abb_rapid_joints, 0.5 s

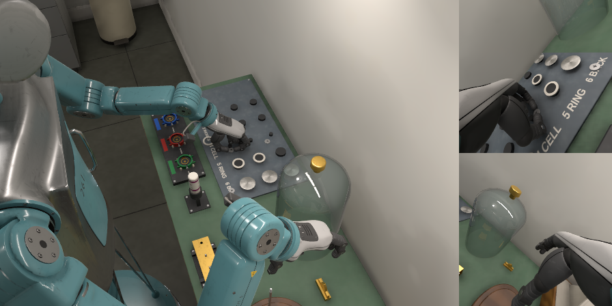R joints 36 32 -7 125 32 -109 25, 478 -284 218, 0 0 -100, 100 0 0, 96, tips 15 -12 123, 21 106 124, 4 106 125. L joints 22 24 -30 103 17 -68 19, 494 169 -3, 0 0 -100, -96 26 0, 3, tips 18 -33 106, 18 -59 108, 7 -44 67. Torso joints 324. Base. Camera 261 -584 955, 18 61 -77, 94 -33 -4
T_ROB_R: MoveAbsJ [35.9,32.0,-7.2,125.3,32.3,-109.0,24.5], vmax, fine, tool0;
T_ROB_R: g_MoveTo 96.0;
T_ROB_R: Set_thumb [15.0,-12.0,123.1];
T_ROB_R: Set_index [21.2,105.6,124.3];
T_ROB_R: Set_middle [4.0,106.3,125.3];
T_ROB_L: MoveAbsJ [21.6,24.2,-29.7,103.0,17.5,-67.8,18.9], vmax, fine, tool0;
T_ROB_L: g_MoveTo 3.4;
T_ROB_L: Set_thumb [17.6,-32.9,106.4];
T_ROB_L: Set_index [18.5,-59.0,108.1];
T_ROB_L: Set_middle [6.8,-43.7,67.2];
Set_torso [324.1];
Set_base [0.0,0.0,0.0];

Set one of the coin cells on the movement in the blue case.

T_ROB_R: MoveAbsJ [35.9,32.0,-7.2,125.4,32.2,-109.1,24.6], vmax, fine, tool0;
T_ROB_L: MoveAbsJ [19.7,29.4,-25.9,112.9,21.9,-73.9,19.4], vmax, fine, tool0;
T_ROB_L: g_MoveTo 0.2;
T_ROB_L: Set_thumb [17.6,-35.4,105.0];
T_ROB_L: Set_index [18.8,-55.4,106.4];
T_ROB_L: Set_middle [6.8,-43.7,65.2];
